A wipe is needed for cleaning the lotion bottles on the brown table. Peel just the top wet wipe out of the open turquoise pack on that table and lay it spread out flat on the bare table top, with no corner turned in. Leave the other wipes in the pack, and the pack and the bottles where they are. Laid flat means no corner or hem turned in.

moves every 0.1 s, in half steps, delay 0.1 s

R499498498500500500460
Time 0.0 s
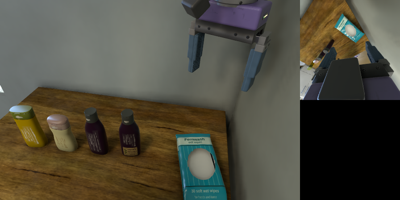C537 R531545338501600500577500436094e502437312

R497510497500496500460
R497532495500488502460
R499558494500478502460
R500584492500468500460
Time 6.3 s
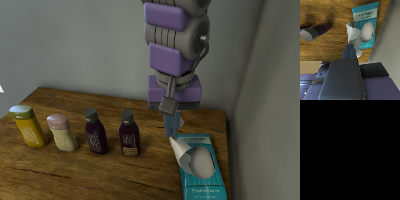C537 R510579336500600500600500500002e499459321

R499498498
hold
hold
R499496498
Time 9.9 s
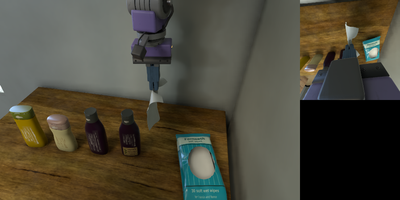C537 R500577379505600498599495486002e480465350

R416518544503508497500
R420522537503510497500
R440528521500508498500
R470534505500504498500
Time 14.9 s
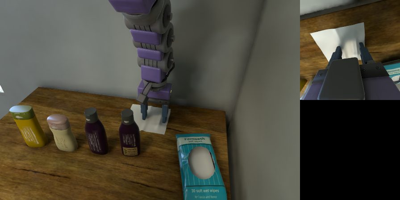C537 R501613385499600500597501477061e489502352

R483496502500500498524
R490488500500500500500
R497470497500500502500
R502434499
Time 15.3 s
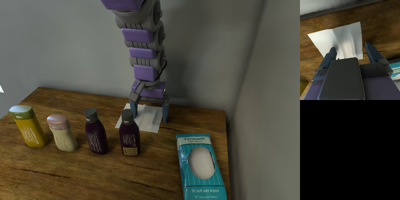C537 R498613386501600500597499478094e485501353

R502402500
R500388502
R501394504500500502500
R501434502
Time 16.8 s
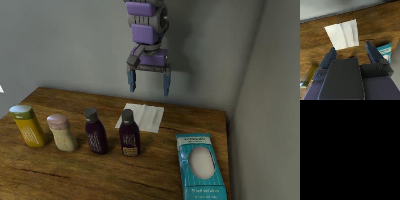C537 R498587387500600500597500477094e482478352

done
